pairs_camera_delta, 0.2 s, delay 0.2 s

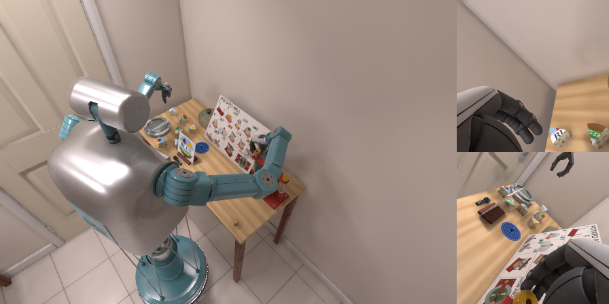R 145 -1 1301, -2 63 77, -65 -59 47, 22, tips 15 29 124, 23 65 125, 6 66 125. L -368 -321 1528, -3 65 76, -9 76 -65, 41, tips 15 -19 125, 24 -75 125, 7 -75 126. Base. Camera 1211, 0 -66 -75

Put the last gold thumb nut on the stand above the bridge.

R: position x=+0 y=+7 z=+8 grip=-15 thumb thumb_x=+0 thumb_y=+10 thumb_z=-2 index index_x=-1 index_y=-4 index_z=-1 middle middle_x=+0 middle_y=-5 middle_z=-2 | L: position x=+0 y=+0 z=+0 grip=-1 thumb thumb_x=+0 thumb_y=+0 thumb_z=+0 index index_x=+0 index_y=+0 index_z=+0 middle middle_x=+0 middle_y=+0 middle_z=+0 | base forward=+0 left=+0 turn_left=+0.0
